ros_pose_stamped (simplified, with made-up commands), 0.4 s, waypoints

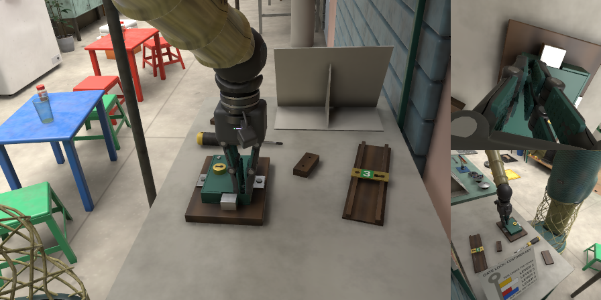R 697 -120 861, -1 0 -100, -96 29 1, 8. Camera 638 -699 1276, 4 85 -52, 99 -10 -8
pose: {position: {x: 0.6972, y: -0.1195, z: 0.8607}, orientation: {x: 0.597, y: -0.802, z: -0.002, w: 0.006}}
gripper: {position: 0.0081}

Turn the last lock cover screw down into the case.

pose: {position: {x: 0.7048, y: -0.1241, z: 0.8613}, orientation: {x: 0.211, y: -0.978, z: -0.003, w: 0.002}}
gripper: {position: 0.0001}
